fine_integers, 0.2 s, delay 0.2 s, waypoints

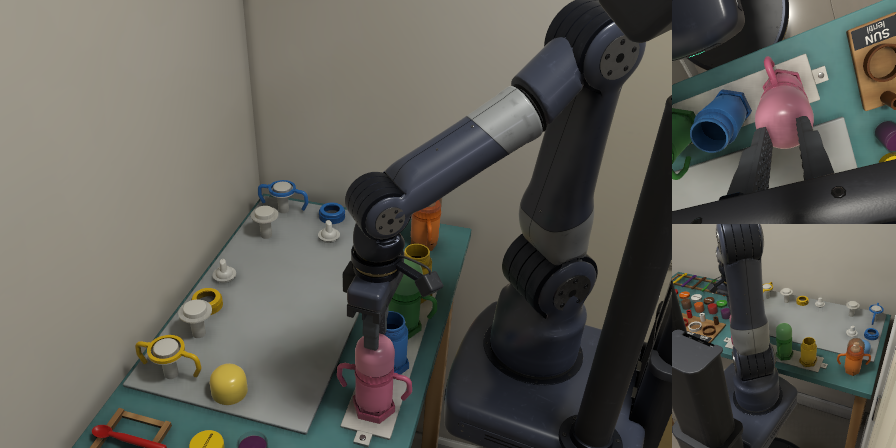R 260 218 166, 0 0 -100, -8 100 0, 25. Base. Camera -20 899 883, 37 -73 -58, -90 -44 -1
25996,21760,16627,1182,-31366,-37,2519,0,0,0

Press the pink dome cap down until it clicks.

25996,21760,15627,1180,-31454,-56,1769,0,19,1
